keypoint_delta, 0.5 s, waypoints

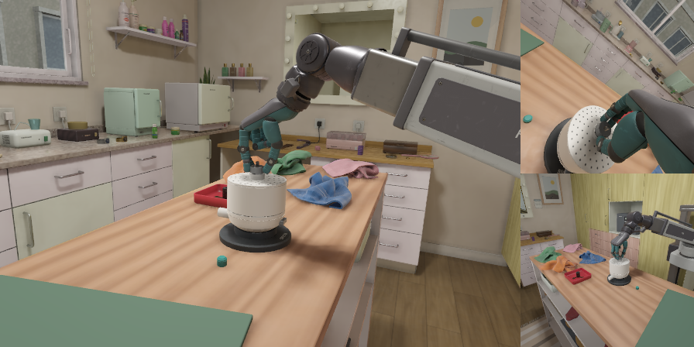R 0 135 680, 0 100 0, -86 0 51, 22, tips 14 29 122, 24 67 123, 6 66 123, -8 29 71, -17 31 63. Base. Camera 284, 1 22 98, 100 -3 0

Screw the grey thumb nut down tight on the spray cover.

R499499500460501494538501506t502505499i500498500m500498499r500500498l501500500 B500500500
